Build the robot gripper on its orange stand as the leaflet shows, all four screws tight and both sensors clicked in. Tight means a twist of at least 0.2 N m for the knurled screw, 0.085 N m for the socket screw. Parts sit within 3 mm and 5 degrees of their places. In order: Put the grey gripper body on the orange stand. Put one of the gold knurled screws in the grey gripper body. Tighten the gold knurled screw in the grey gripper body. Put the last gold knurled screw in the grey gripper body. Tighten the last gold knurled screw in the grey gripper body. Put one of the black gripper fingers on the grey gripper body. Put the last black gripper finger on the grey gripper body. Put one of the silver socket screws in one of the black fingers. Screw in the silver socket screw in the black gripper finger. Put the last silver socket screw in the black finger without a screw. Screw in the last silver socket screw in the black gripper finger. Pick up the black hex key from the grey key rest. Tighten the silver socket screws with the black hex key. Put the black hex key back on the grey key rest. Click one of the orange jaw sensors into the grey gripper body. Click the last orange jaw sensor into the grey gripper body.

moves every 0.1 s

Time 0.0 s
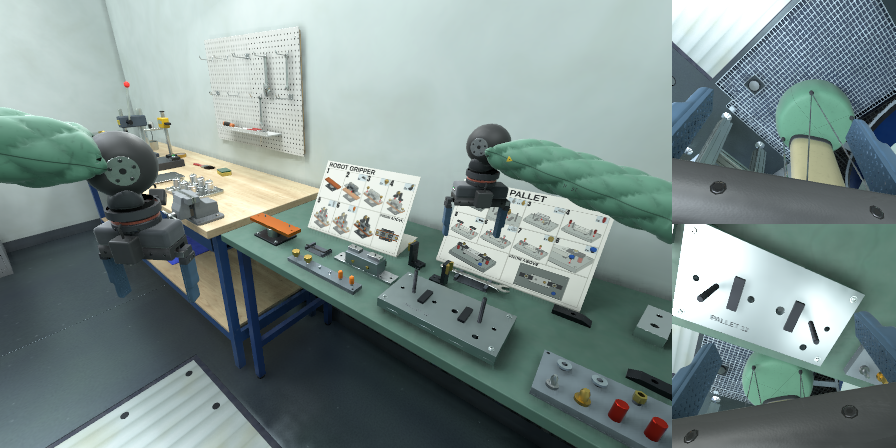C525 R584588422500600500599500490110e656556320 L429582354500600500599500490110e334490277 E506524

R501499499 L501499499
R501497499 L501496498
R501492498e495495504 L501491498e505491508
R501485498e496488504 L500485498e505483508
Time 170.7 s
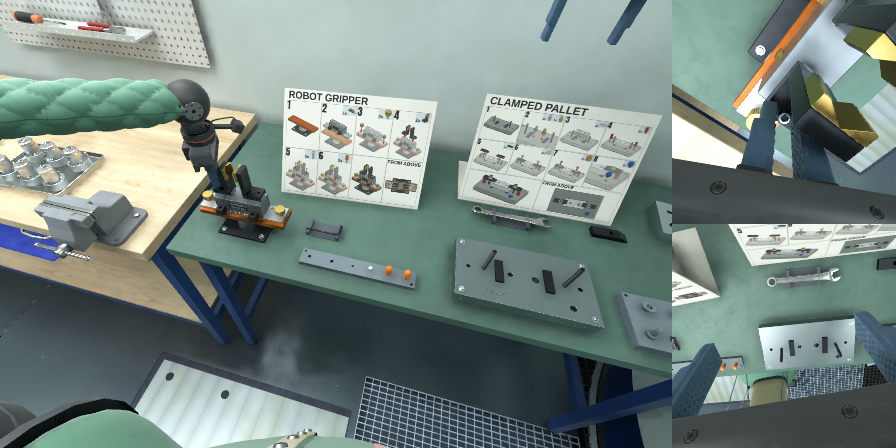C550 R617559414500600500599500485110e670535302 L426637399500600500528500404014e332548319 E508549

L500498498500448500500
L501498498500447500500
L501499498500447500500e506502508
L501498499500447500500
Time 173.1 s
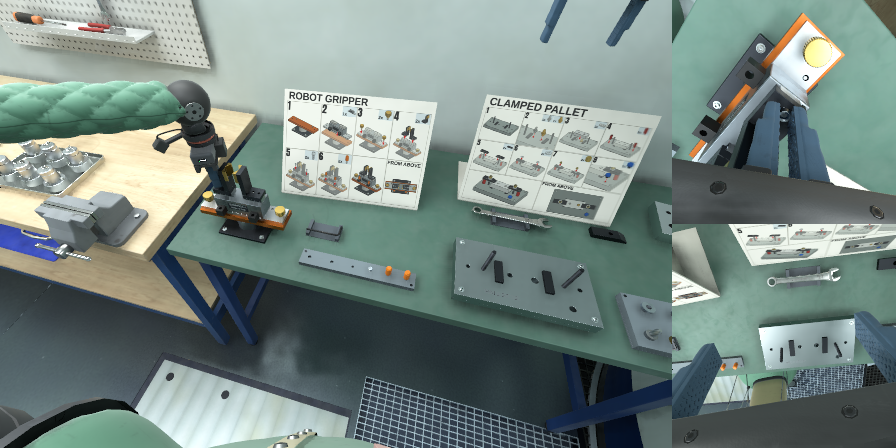C550 R617560413500600500599500485110e670536302 L426638399500600500479500598009e332551319 E508549

hold
L500499499500503500500
Re494502508 L500499499500522500500e506498508
L500499499500542500500
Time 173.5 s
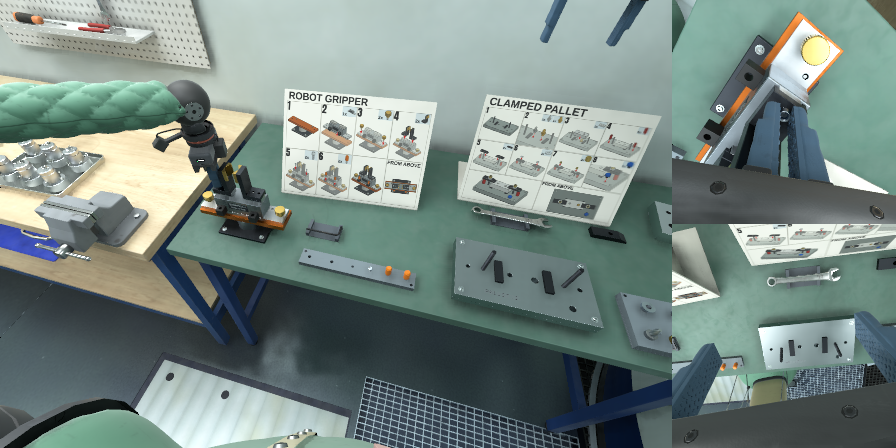C550 R617559414500600500599500485110e670535302 L426637399501600500493501600009e332550319 E508549

L500499499500551501500e507499509
L500499499500553500500
L500499499500553500500e506500508
L500499499501553500500
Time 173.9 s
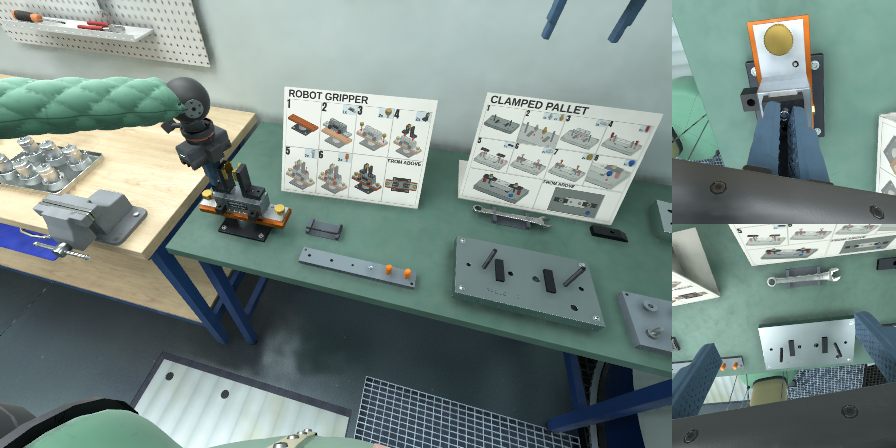C550 R617558414500600500599500485110e670535302 L426637399500600499565501576009e332549320 E508549

L500499499501553500500e505499507
L500499499500553500500
L500499499500553500500
Re495502506 L500499499500553500500e506499508
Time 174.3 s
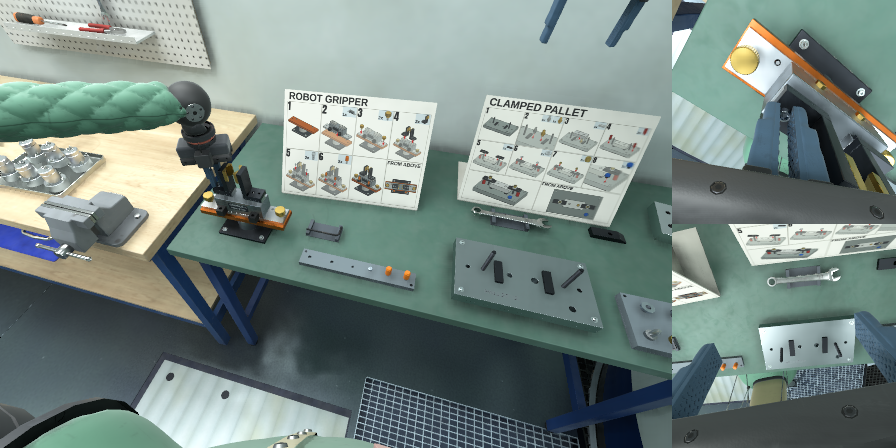C550 R617560414500600500599500485110e670536302 L426638399500600500600500506009e332550320 E508549

Re494506509 L501499500500554500500
L501499500500554500500
L501499500501552500500
L501499499501553500500e504502506
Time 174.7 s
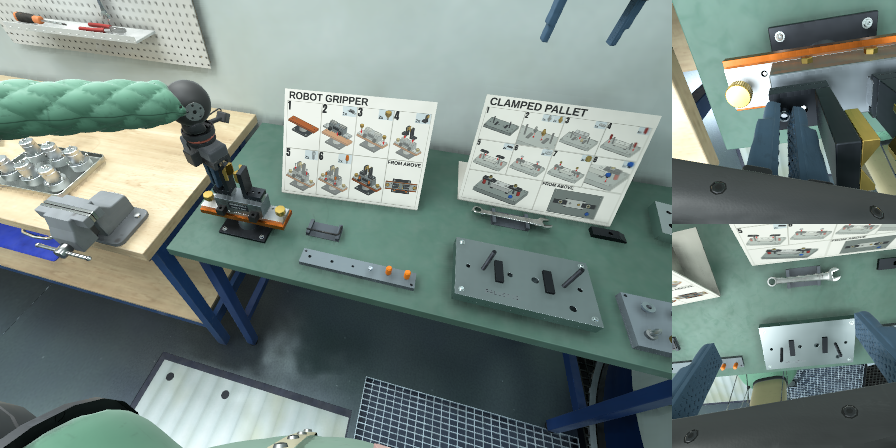C550 R617559414500600500599500485110e670536302 L426638399500600500574500432009e332549320 E508549

L501499499500553500500
L501499499500553500500e506498507
L501499499500553500500
L501499499500552500500
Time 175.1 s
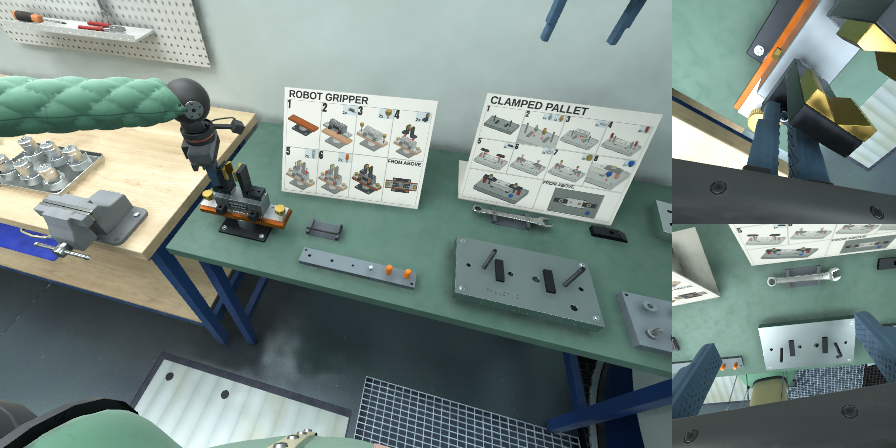C550 R617559414500600499599500485110e670536303 L425636399500600500502500400009e332547320 E508549

L501499499500552499500e504498506
L501499499501553499500
L501499499501553500500
L501499499500554500500e506500508
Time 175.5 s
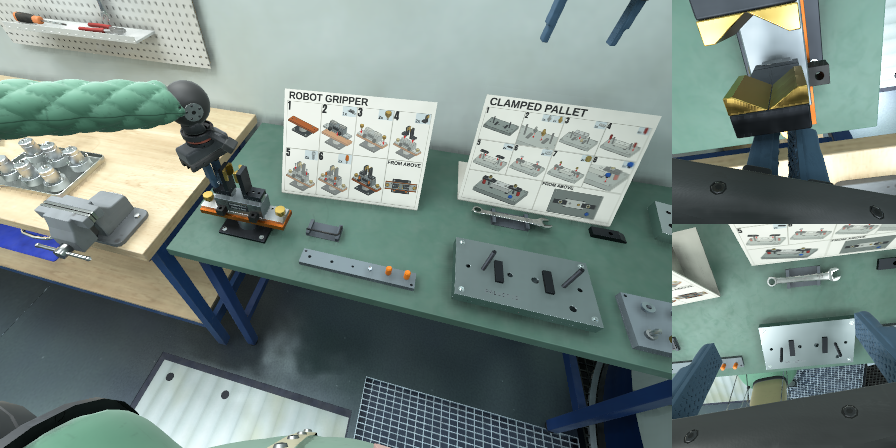C550 R617559414500600500599500485110e670536302 L425638399500600500431500428009e332548320 E508549

L501499498500553500500
L501499498500553500500e505499507
L501499498500554500500
L501499498500553500500e506499508
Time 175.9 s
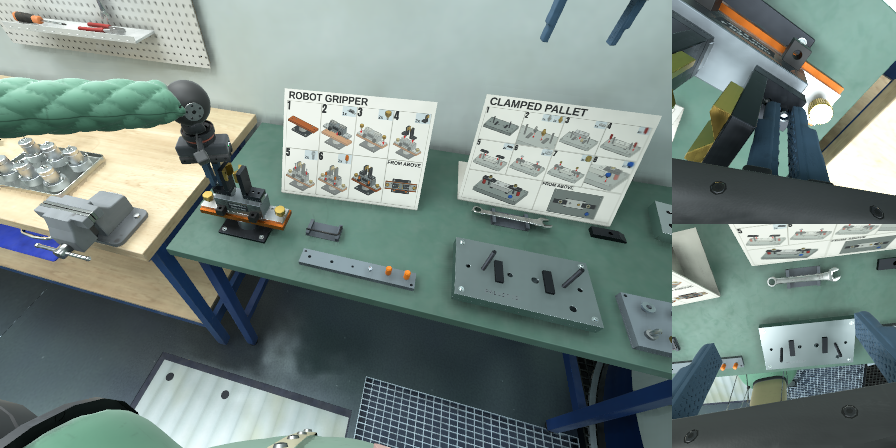C550 R617559414500600500599500485110e670536302 L426638399500600500400500501009e332547320 E508549

L501499498500552500500
L501499498500549500500
L501499498500531500500
hold
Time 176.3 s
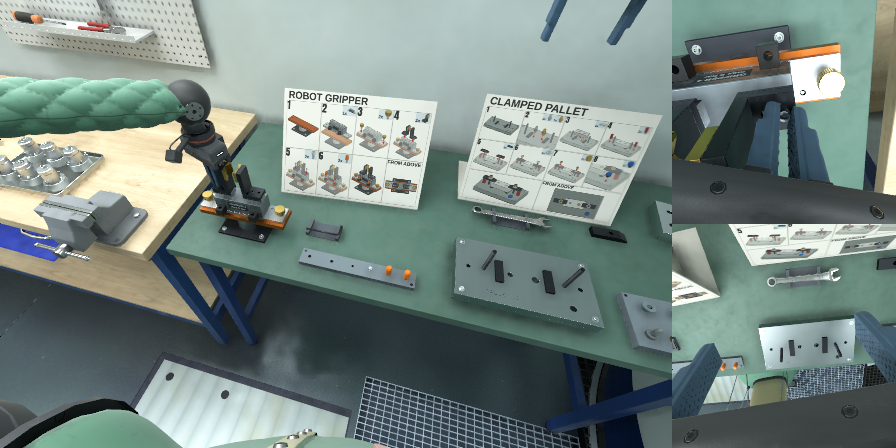C550 R617559413500600500599500485110e670536302 L426638399500600500421500562009e332547320 E508549

hold
L500499498500500500500
hold
hold
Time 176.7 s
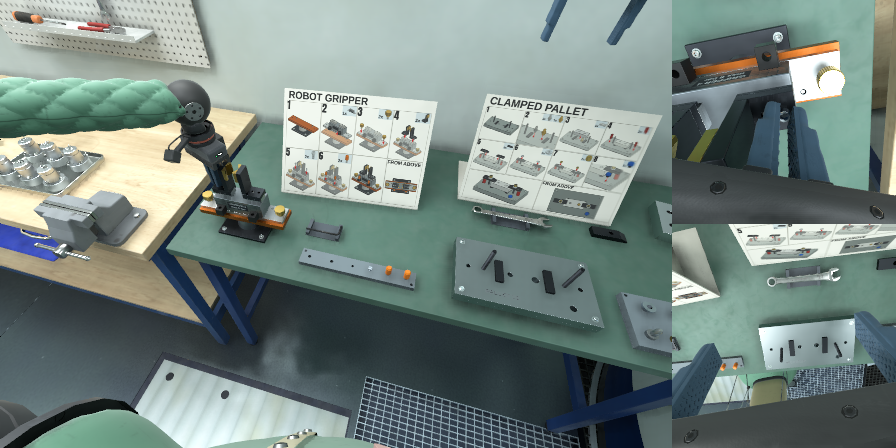C550 R617559413500600500599500485110e670536302 L426638399500600500422500563009e332547320 E508549

L500499498500500500515
L500499498500500500505
hold
hold
L501498499500495500500e508498510
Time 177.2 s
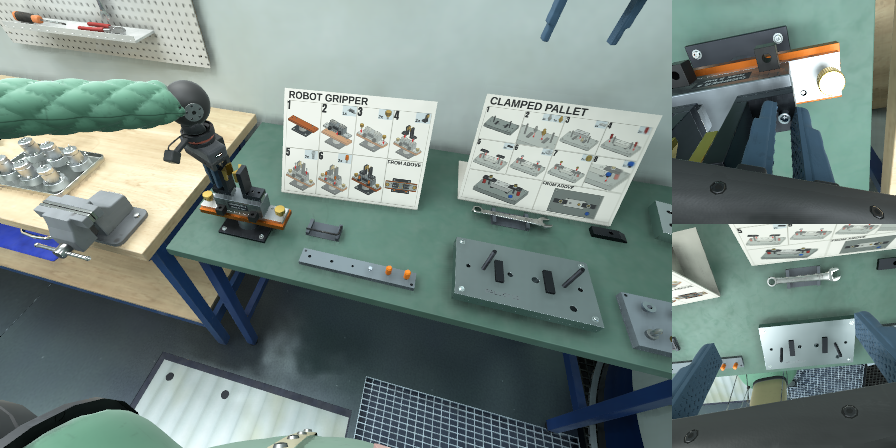C550 R617559413500600500599500485110e670536302 L426638399500600500422500563014e332547320 E508549

L501498499500477500500e507499509
L501498499500458500500
L500498499500449500500e505502507
L500498499500448500500
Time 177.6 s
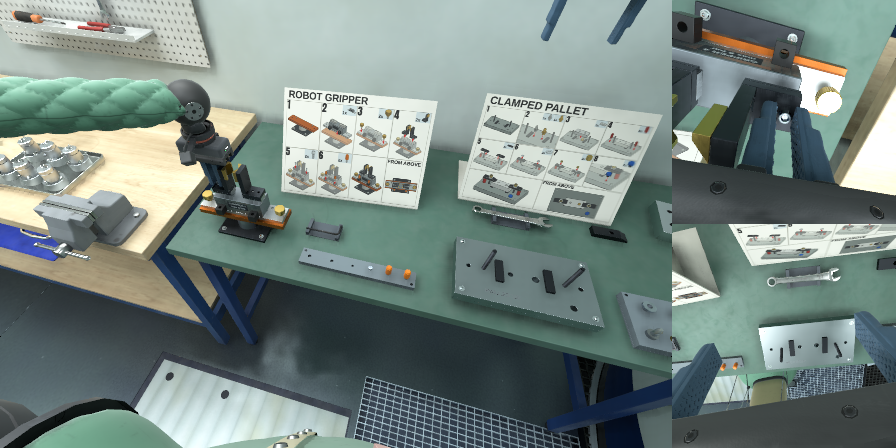C550 R617559414500600500599500485110e670536302 L426638399500600500401500514014e332547320 E508549

L500498499500448500500e504501506
L500499499500446500500
L501498499500446500500e505500507
L501499498500447500500
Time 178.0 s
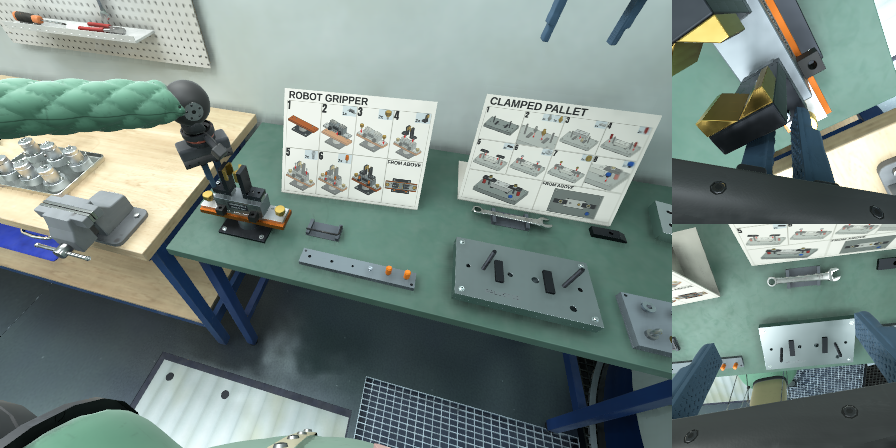C550 R617559413500600500599500485110e670536302 L426638399500600500420500440014e332547320 E508549

L501498499500447500500
L500498499500447500500e505502507
L500498499500447500500
L501499499500448500500e506500508
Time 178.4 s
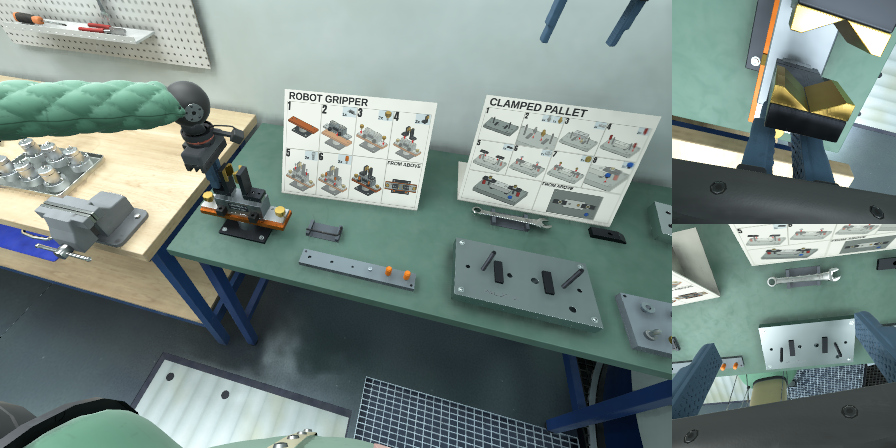C550 R617560413500600500599500485110e670536302 L426638399501600500487500401014e332549319 E508549

L501499498500446501500
L501497499500446501500
L500498499500448500500e504502506
L500499499500448500500
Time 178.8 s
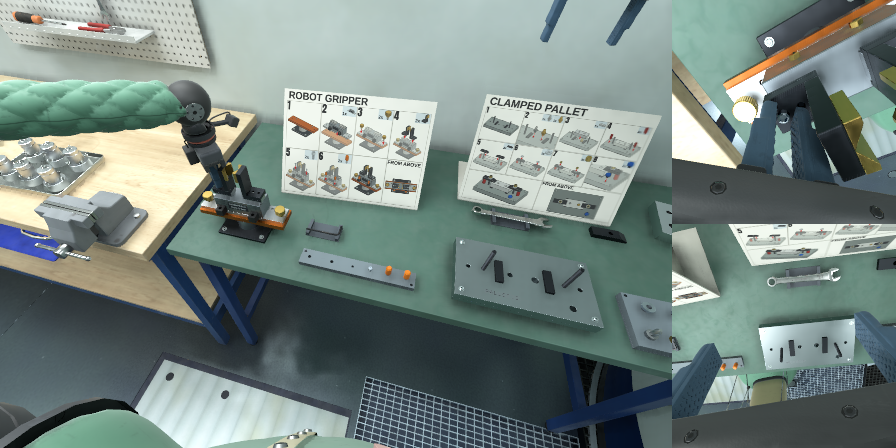C550 R617560414500600500599500485110e670536302 L426638399500600500563500422014e332549320 E508549

Re495501506 L500498498500447500500e506501507
L500499498500446500500
L500498499500447500500
L501498499500447500500e506501508
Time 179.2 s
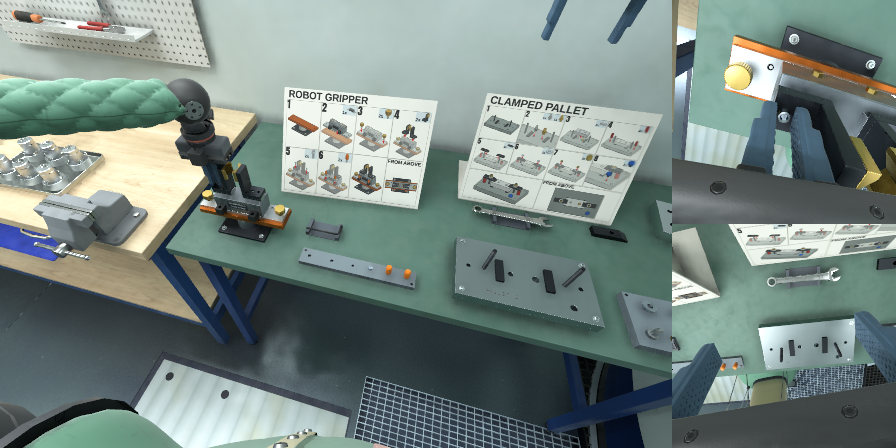C550 R617558414500600500599500485110e670535302 L425637399500600500600500490014e332549320 E508549

L501499499500446500500
L501498499500448500500e505501507
L500499498500447500500
L501498499501447500500e504501506
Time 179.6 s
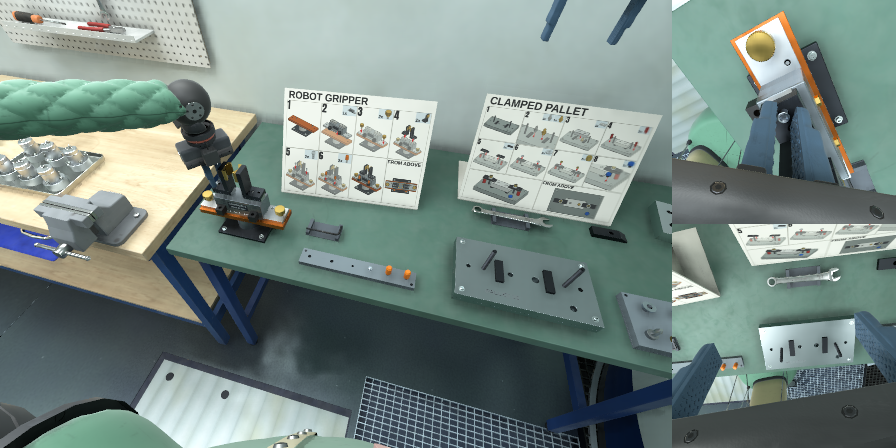C550 R617559413500600500599500485110e670535302 L426638399500600499576501565014e332549320 E508549

L500498499500448500500
L501498499500447500500
Re494503508 L501499498500446500500e505502507
L501498499500450500500
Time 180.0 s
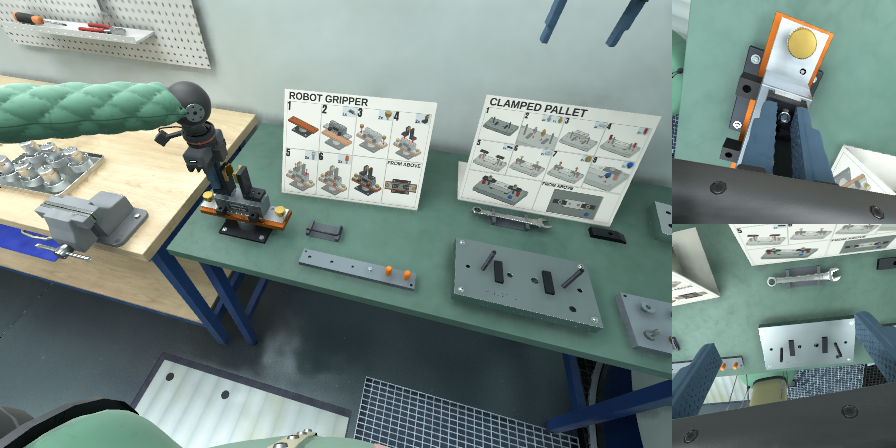C550 R617559414500600500599500485110e670535302 L426638399500600499506501600014e332550320 E508549

L500498499500470500500
L500499498500489500500
hold
L501498499500500500486
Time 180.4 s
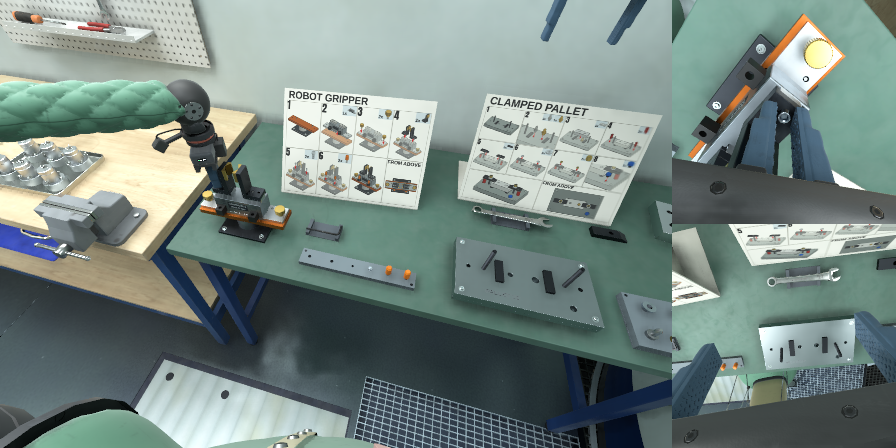C550 R617559413500600500599500485110e670535302 L426638399500600499479501598014e332550319 E508549

hold
hold
hold
L500498499501504500500
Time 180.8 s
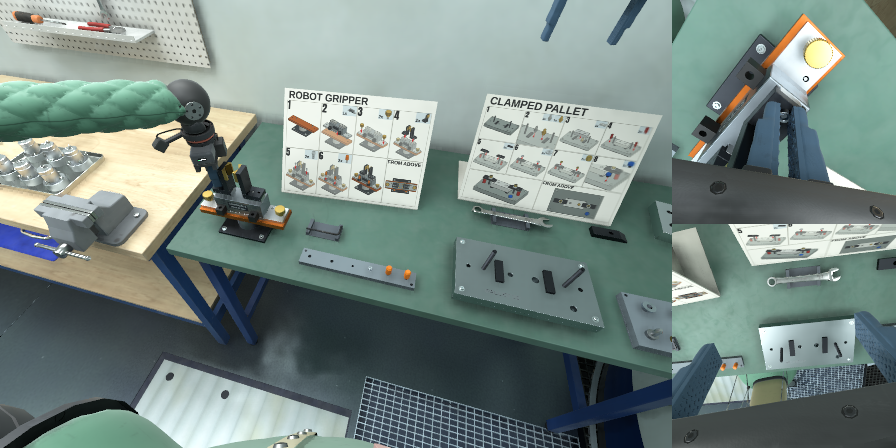C550 R617559414500600500599500485110e670535302 L426638399500600499479501598009e332550319 E508549

L500498499501523500500
L500498499500542500500e506498508
Re494504509 L501498499500550501500
L501498499500553501500e506500509
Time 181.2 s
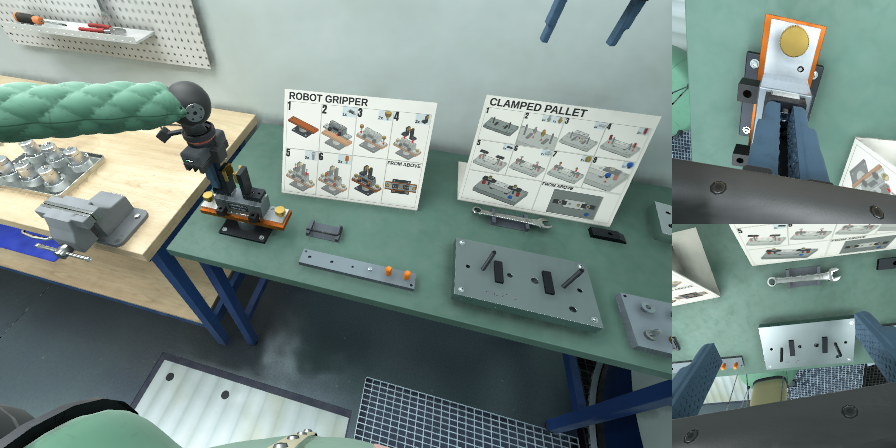C550 R617559414500600500599500485110e670535302 L426638399499600500540501592009e332549320 E508549

L500498499500554500500
Re495500506 L500498499500553499500e505498507
L500498499500553500500
L501498499500552500500e506499508
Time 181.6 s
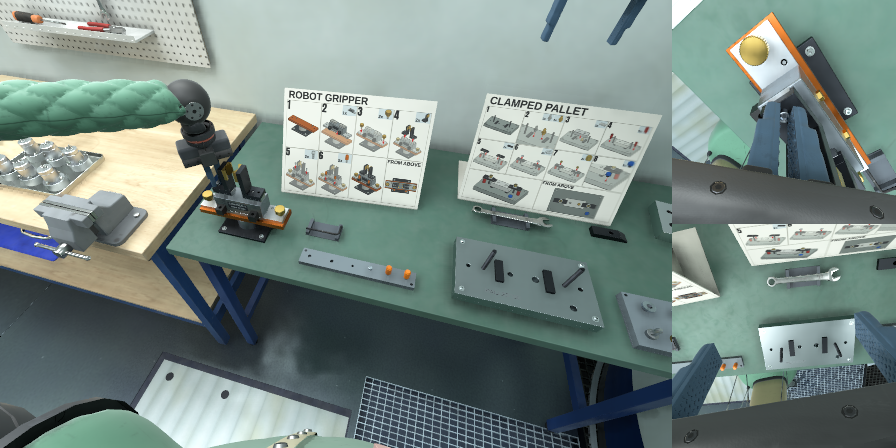C550 R617559414500600500599500485110e670535302 L425637399500600500594501535009e332549320 E508549

L501498499500552500500
L501498499500553500500e506499508
L501498499501553500500
L501498499501553500500e504499506
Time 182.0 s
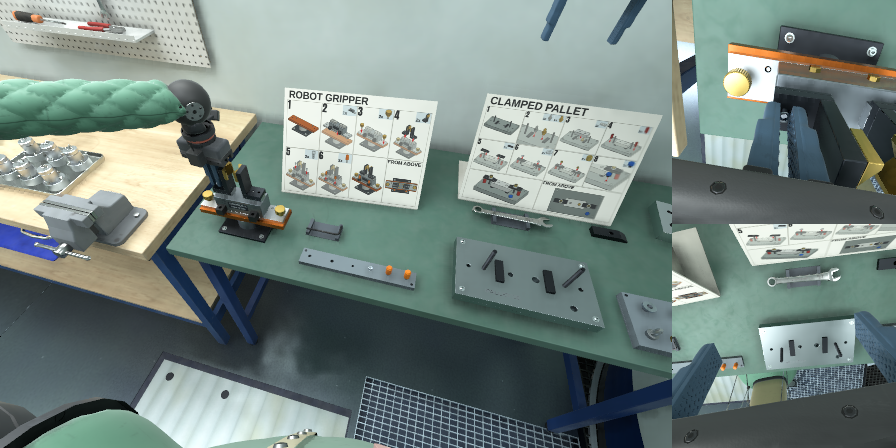C550 R617559414500600500599500485110e670535302 L426638399500600500590500457009e332548320 E508549

Re495506508 L501498499500553500500
L501498499500552500500
Re494504508 L501498499500553500500e505500507
L501498499500553500500
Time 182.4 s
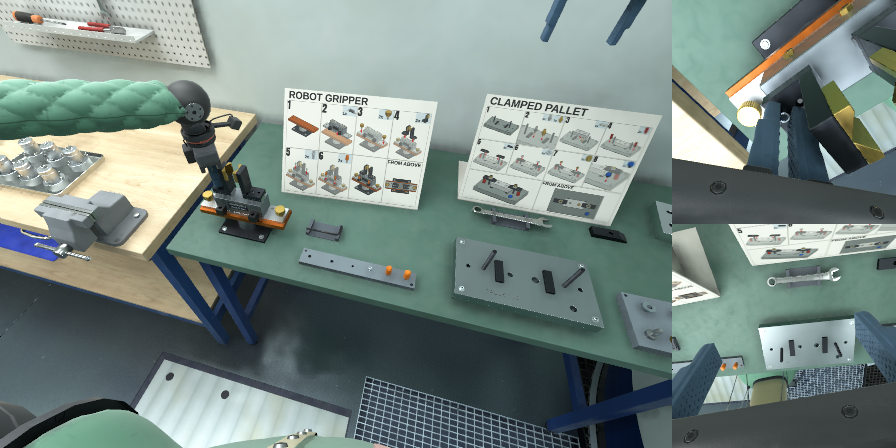C550 R617559414500600500599500485110e670536302 L426638399500600500533500405009e332548320 E508549

L501498499500552500500e506498508
L501498499500553500500
L501498499500553500500
L501498499500553500500e504500506
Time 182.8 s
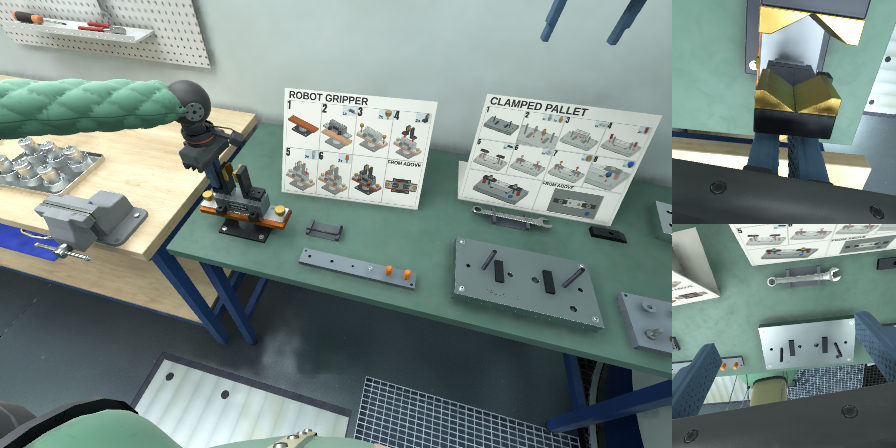C550 R617559414500600500599500485110e670536302 L426638399500600500454500411009e332548320 E508549

L501498499500553500500
L501498499500552500500e505499507
L501498499500553499500
L501498499500552499500e505500507
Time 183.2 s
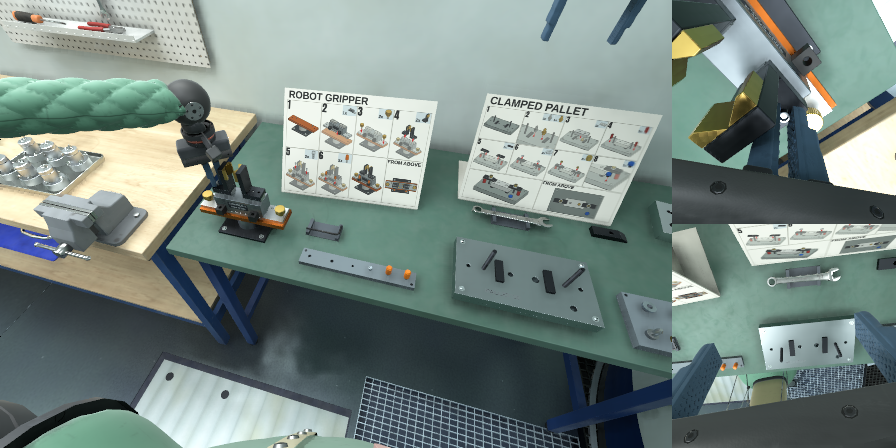C550 R617559414500600500599500485110e670536302 L426638399500600499405500470009e332547320 E508549

L501498499501552500500
Re495502507 L501498499501554500500e506498507
L501498499500552500500
L501498499500549500500
